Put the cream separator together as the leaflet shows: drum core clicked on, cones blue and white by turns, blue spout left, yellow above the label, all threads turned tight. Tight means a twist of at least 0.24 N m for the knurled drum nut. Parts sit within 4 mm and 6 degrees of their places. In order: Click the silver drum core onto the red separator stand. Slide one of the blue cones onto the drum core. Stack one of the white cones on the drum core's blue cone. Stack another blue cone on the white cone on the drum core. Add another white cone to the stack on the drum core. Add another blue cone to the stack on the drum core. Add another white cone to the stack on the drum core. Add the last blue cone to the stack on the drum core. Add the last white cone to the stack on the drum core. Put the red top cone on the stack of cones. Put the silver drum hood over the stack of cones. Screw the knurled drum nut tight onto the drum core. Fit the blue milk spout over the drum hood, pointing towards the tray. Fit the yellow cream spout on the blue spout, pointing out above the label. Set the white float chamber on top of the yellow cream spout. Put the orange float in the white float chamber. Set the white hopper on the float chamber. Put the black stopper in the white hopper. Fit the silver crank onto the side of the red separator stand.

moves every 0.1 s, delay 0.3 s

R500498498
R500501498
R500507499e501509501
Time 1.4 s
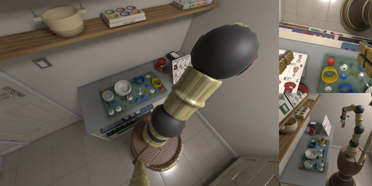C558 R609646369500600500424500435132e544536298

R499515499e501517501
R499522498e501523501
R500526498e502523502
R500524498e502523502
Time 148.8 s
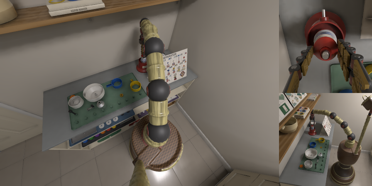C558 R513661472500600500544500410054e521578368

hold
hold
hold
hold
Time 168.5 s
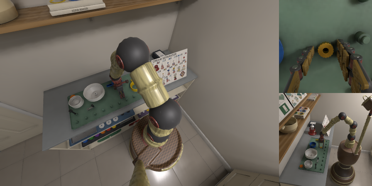C558 R457702374500600500544500410052e497553320

hold
hold
hold
hold
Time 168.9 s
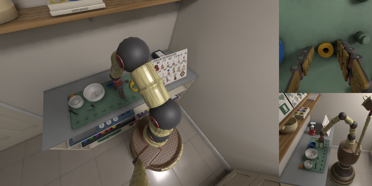C558 R456702374499600500544500410049e497553320

hold
hold
hold
hold
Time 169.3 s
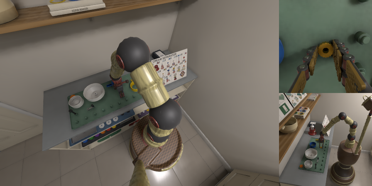C558 R456702374499600500544500410032e497553320

hold
R501491500
R502483501
R506477508e508496494
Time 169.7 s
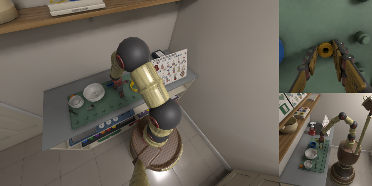C558 R456702374499600500544500410032e497553320

R511477516
R517473529
R521470538
R524469543
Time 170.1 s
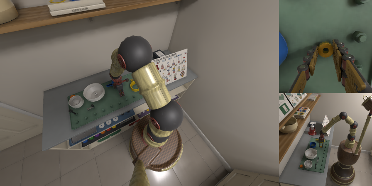C558 R457697375499600500544501410032e499550318

R526470543
R526470544
R526471544
R526471544
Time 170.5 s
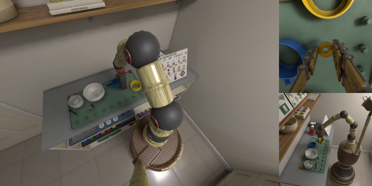C558 R465685389499600499544500410032e505548320

R526472544
R526473544
R525473545
R525473545501500499500
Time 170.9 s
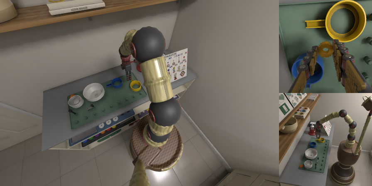C558 R476673408499600499544500410032e509548325

R526474544
R526475544
R526475544
R526476545
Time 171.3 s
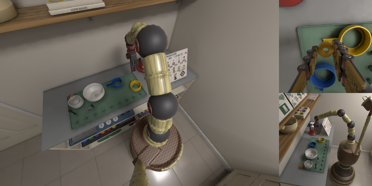C558 R487662427499600499544500410032e512551334

R526477545
R526479546
R526481545
R525486543
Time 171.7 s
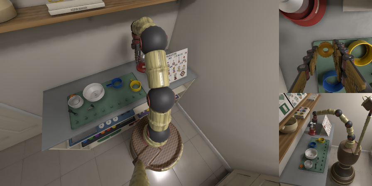C558 R498653445500600499544500410032e516556345

R523492538
R515501527
R508506514
R502504504
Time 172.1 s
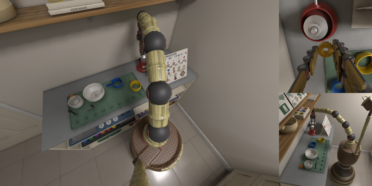C558 R509645464500600499544499410032e519568360

R500499499
hold
hold
hold
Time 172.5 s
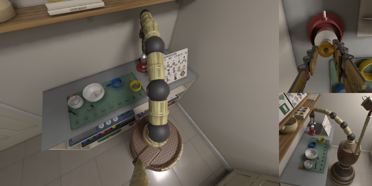C558 R514647472500600500544500410032e521576367

hold
hold
R499497496
hold
